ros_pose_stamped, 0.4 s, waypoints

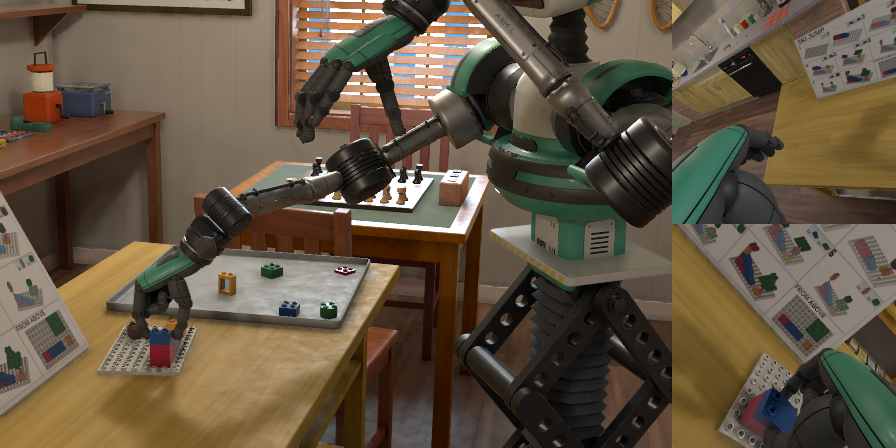R 655 -78 58, 0 -2 -100, 96 -28 0, 20, tips 15 22 124, 15 68 125, 6 45 62, -10 43 56, -22 42 51. L 461 291 440, 0 0 -100, -100 0 0, 96, tips 15 12 123, 21 -106 124, 4 -106 125, -13 -107 122, -28 -104 102. Base. Camera 806 1404 637, -27 -93 -26, -96 28 2
right_pose: {position: {x: 0.6546, y: -0.0783, z: 0.0584}, orientation: {x: 0.802, y: 0.598, z: -0.007, w: 0.007}}
right_gripper: {position: 0.0196}
right_thumb: {thumb_x: 0.0152, thumb_y: 0.0222, thumb_z: 0.1238}
right_index: {index_x: 0.0147, index_y: 0.0682, index_z: 0.1253}
right_middle: {middle_x: 0.0064, middle_y: 0.0454, middle_z: 0.0624}
right_ring: {ring_x: -0.0103, ring_y: 0.0427, ring_z: 0.0563}
right_little: {little_x: -0.0219, little_y: 0.0421, little_z: 0.0509}
left_pose: {position: {x: 0.4606, y: 0.2907, z: 0.4401}, orientation: {x: 0.708, y: -0.707, z: -0.001, w: 0.002}}
left_gripper: {position: 0.0960}
left_thumb: {thumb_x: 0.0151, thumb_y: 0.0120, thumb_z: 0.1231}
left_index: {index_x: 0.0211, index_y: -0.1057, index_z: 0.1242}
left_middle: {middle_x: 0.0040, middle_y: -0.1062, middle_z: 0.1253}
left_ring: {ring_x: -0.0125, ring_y: -0.1069, ring_z: 0.1215}
left_little: {little_x: -0.0281, little_y: -0.1044, little_z: 0.1022}
base: {forward: 0.0000, left: 0.0000, turn_left: 0.000}

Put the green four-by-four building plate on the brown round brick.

right_pose: {position: {x: 0.6550, y: -0.0777, z: 0.0781}, orientation: {x: 0.802, y: 0.598, z: -0.007, w: 0.007}}
right_gripper: {position: 0.0258}
right_thumb: {thumb_x: 0.0151, thumb_y: 0.0189, thumb_z: 0.1239}
right_index: {index_x: 0.0147, index_y: 0.0752, index_z: 0.1253}
right_middle: {middle_x: 0.0063, middle_y: 0.0444, middle_z: 0.0707}
right_ring: {ring_x: -0.0103, ring_y: 0.0407, ring_z: 0.0603}
right_little: {little_x: -0.0212, little_y: 0.0385, little_z: 0.0562}
left_pose: {position: {x: 0.4598, y: 0.2906, z: 0.4403}, orientation: {x: 0.708, y: -0.707, z: 0.000, w: 0.002}}
base: {forward: -0.0001, left: 0.0000, turn_left: 0.000}
